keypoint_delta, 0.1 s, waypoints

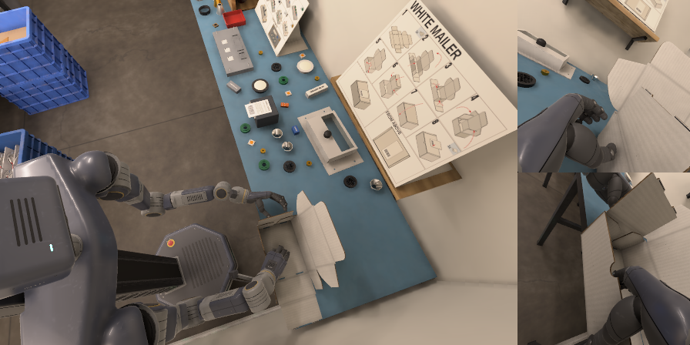R 36 1006 25, 16 98 -10, 36 3 93, 96, tips 15 -13 123, 21 101 125, 4 107 125, -13 107 122, -28 104 102. L 52 957 214, 62 29 -73, -78 11 -62, 45, tips 15 -25 124, 21 -82 126, 4 -88 126, -12 -91 122, -27 -92 108. Base. Camera 1824, -2 93 38, 100 2 0

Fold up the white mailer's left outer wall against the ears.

R500512505499493498489505478t501501500i503490502m500500500r500500500l500500500 L498501497478504484521497518t500530497i500497499m500503500r500505500l500504501 B501500500
